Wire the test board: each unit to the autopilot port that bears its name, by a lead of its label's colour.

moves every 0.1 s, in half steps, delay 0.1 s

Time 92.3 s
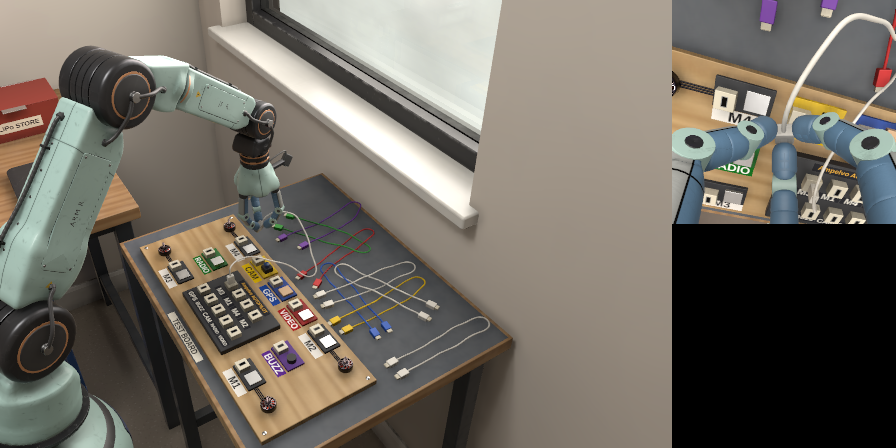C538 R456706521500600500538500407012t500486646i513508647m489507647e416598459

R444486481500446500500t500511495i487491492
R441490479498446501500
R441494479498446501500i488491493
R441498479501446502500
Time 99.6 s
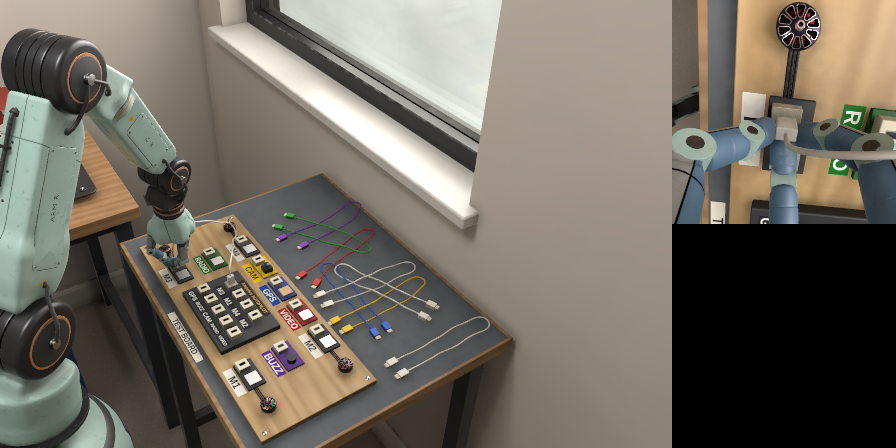C538 R413723507491599512598507518002t500487646i509510645m499500640e403590453

R501506502t500509495i491491494m501500499
R501504502t500501499i500496499m492505504
R501502502t500495501i506500502m486509506
R500498500t500495501i507500502m485509506
R500494500t500495501i508500502m491505503
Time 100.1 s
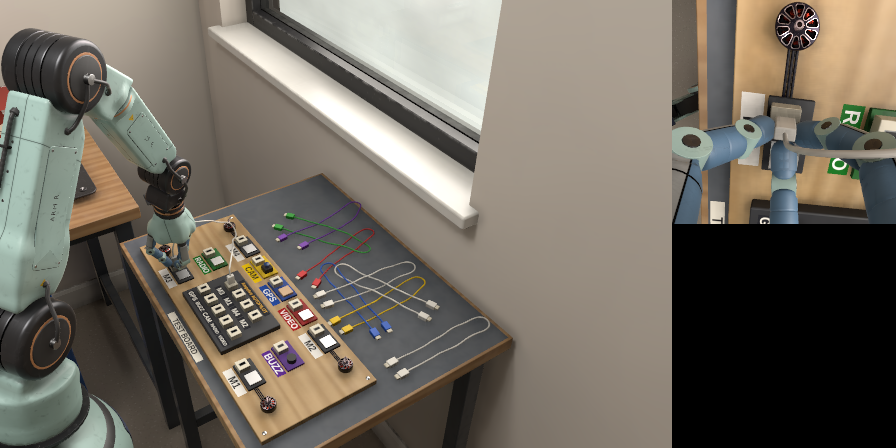C538 R413722507491599511598507518013t500484646i511510646m490506645e403590452

R500484500t500498500i505499501
R500472500i501499500
R501462497t500501500
R505456496i499500500
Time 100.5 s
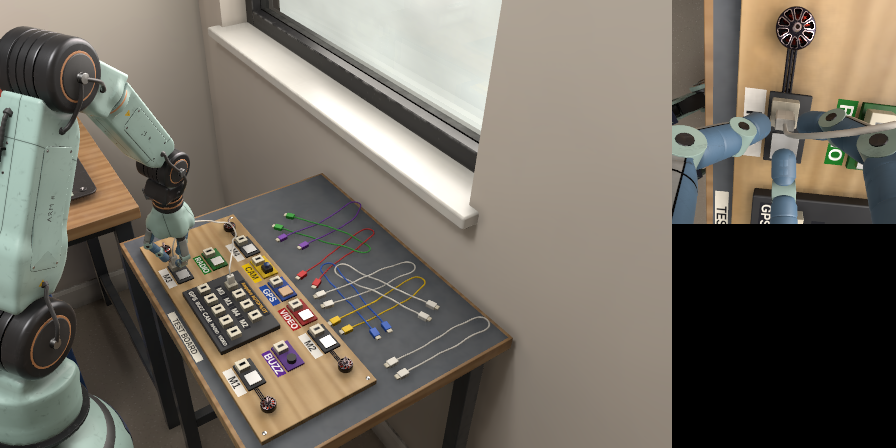C538 R413718507491599511598507518022t500481647i517509647m484509646e402588450

R513444495
R528436496497506499500
R558446495494524496500
R587462493489540493500
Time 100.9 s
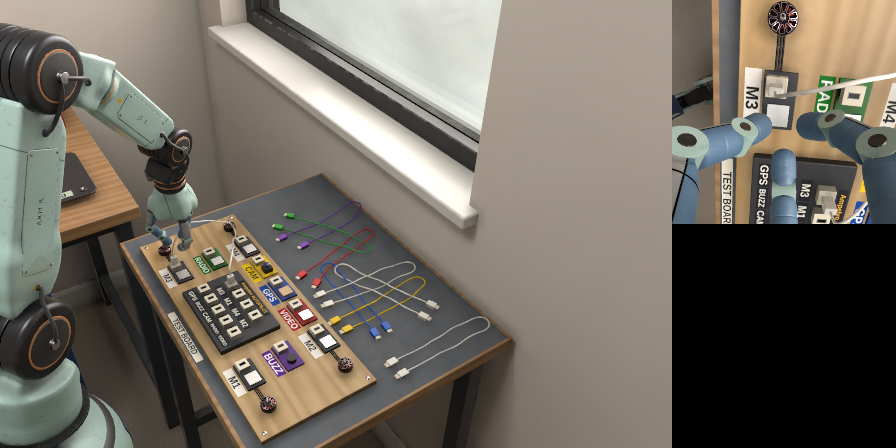C538 R418705506492599511599506513021t500482647i516509647m484509646e400584441

R603480491487548494500
R608492491487548494500
R610500491488550496500
R607506490490550497500
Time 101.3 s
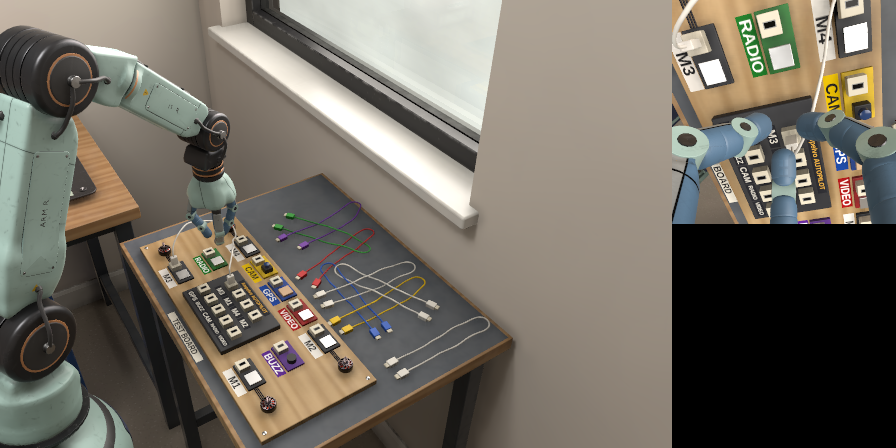C538 R440701504498600503597502478021t500482647i516509647m484509646e404585443

R610510491493548498500
R609514489495548498500
R607522490495548498500
R605532490493548498500
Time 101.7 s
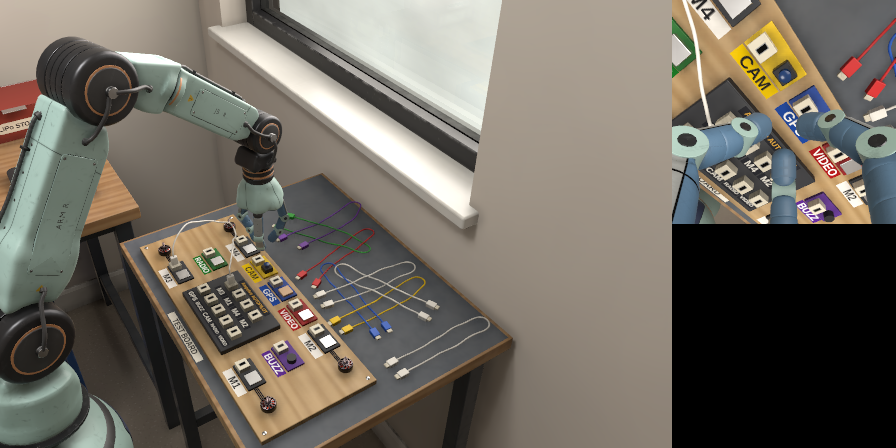C538 R464703502499600498582500443021t500482647i516509647m484509646e415591449

R597546491494548500500
R587560493494548500500
R564568495494536500500
R540570498496522500500
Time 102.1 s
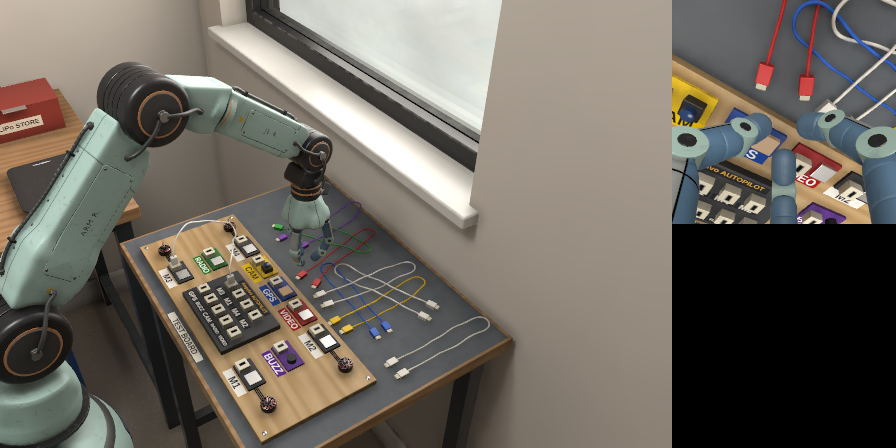C538 R485714500496600494557497418021t500482647i516509647m484509646e430603456

R519556499499510498500
R506536500
R499516498
R500504500500500500500
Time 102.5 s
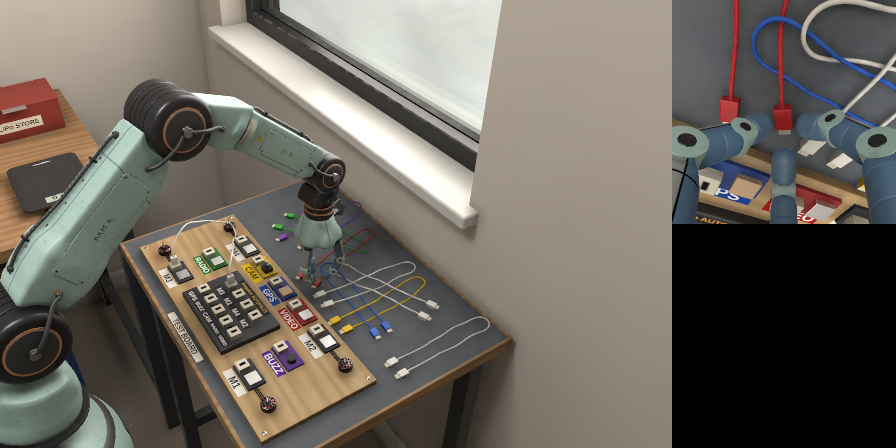C538 R489725500496600493551496414021t500482647i516509647m484509646e436612459

R500500500
hold
R501500502
R500508506500492500500
R502516510500486500500
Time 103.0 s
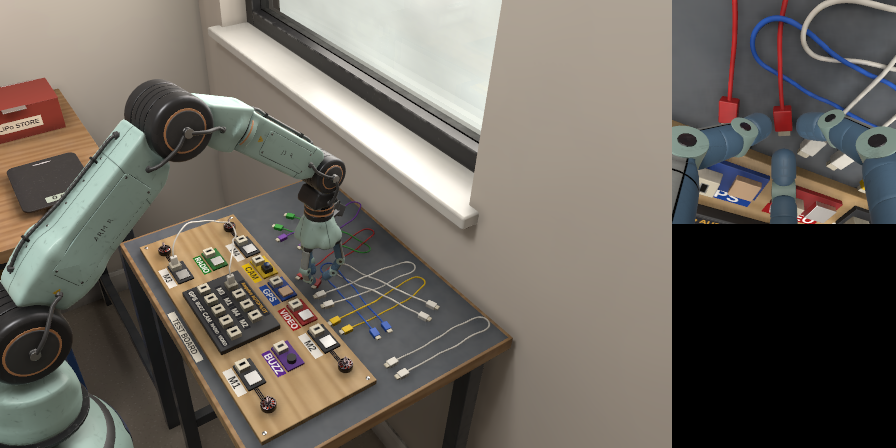C538 R489725500496600493551496414021t500482647i516509647m484509646e437612460

R503516507
R501514504
R499510498
R496504495
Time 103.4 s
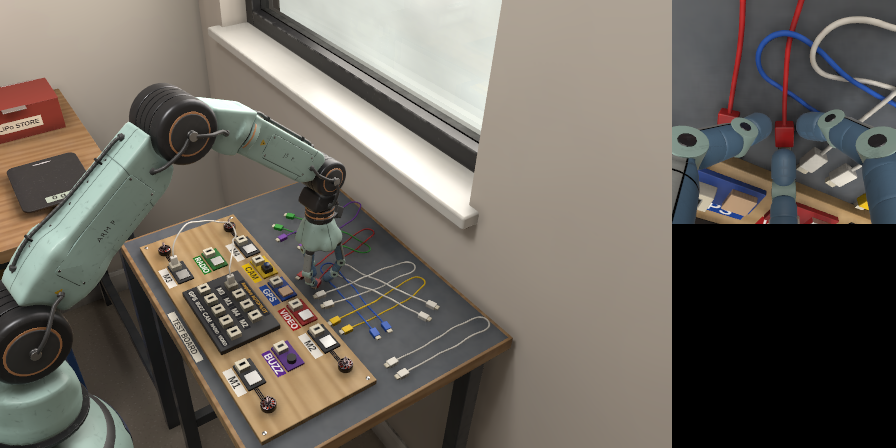C538 R489728501496600493556496417021t500482647i516509647m484509646e438614461

R496504495
R499504496
R502504499m499501501
R501506504
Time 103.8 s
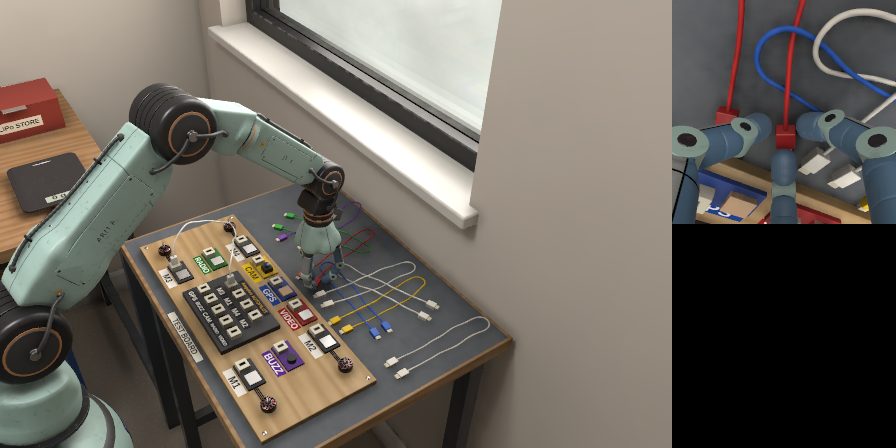C538 R489729500496600493556496417021t500482647i516509647m484509646e438614461

hold
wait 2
R501504502
R500502500
R500502500502498499500
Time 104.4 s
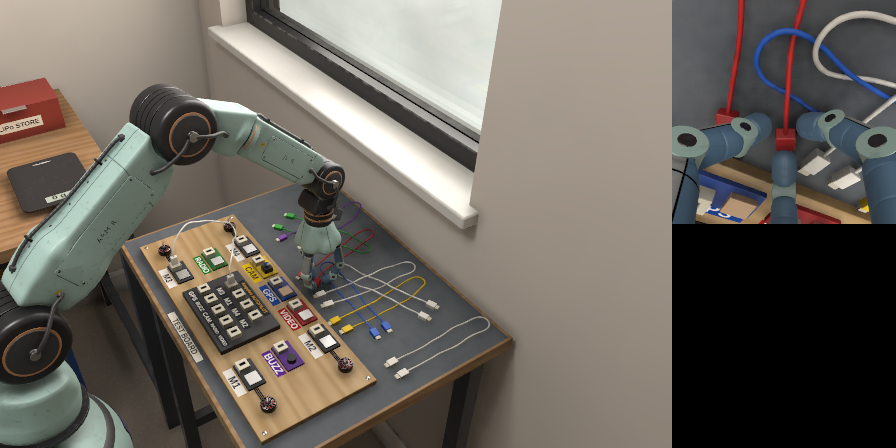C538 R489729501496600492556496417022t500482647i516509647m483510646e438614461

R499502498m501500501
R499502496
R499504496
R500504500
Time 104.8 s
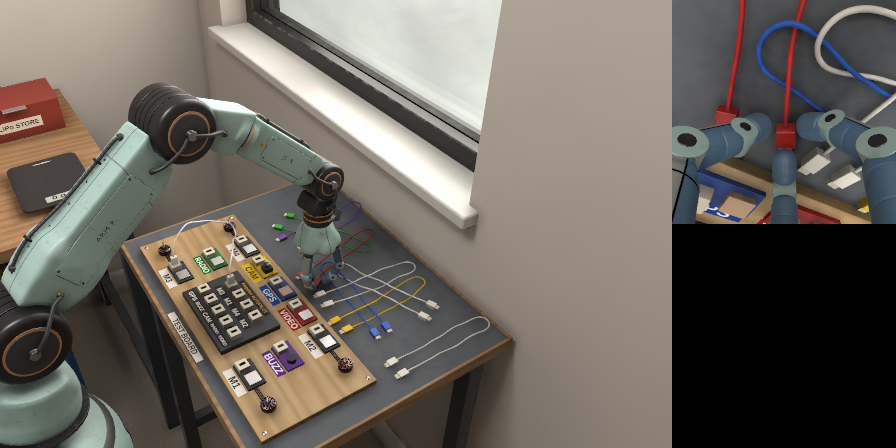C538 R488729500497600493557496418021t500482647i516509647m484510647e437614461

R501502504
Rm500499500
hold
hold
Rt500505500i495497500m502499499
